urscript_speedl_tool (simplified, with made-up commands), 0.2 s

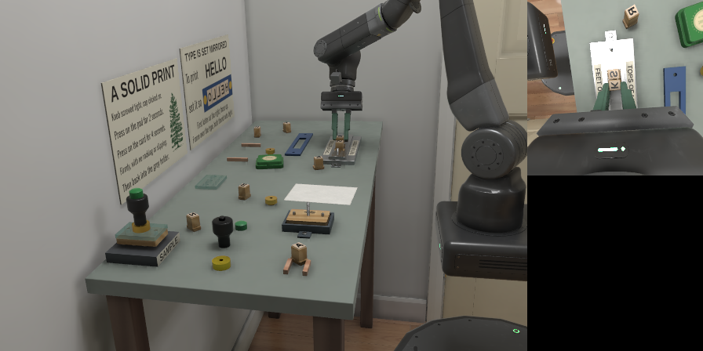R 192 390 1391, -9 93 -36, -97 0 26, 19. Base. Camera 441, -2 33 94, 100 6 0

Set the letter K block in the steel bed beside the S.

speedl(in_tool([-0.008, 0.000, 0.020, 0.00, 0.00, 0.00]), a=5)
rq_move(219)
set_base([0.000, 0.000, 0.00])
